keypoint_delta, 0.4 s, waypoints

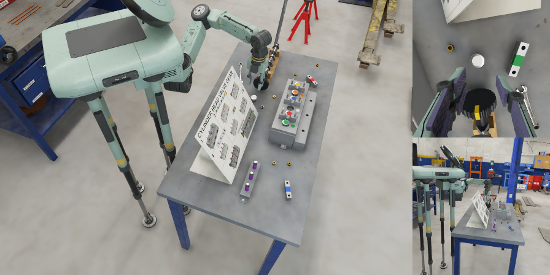R 215 1000 1086, 0 100 1, -86 0 51, 46. Base. Camera 1107, -2 80 60, 100 3 0

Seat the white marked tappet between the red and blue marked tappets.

R500523485496500492504501505 B500500500
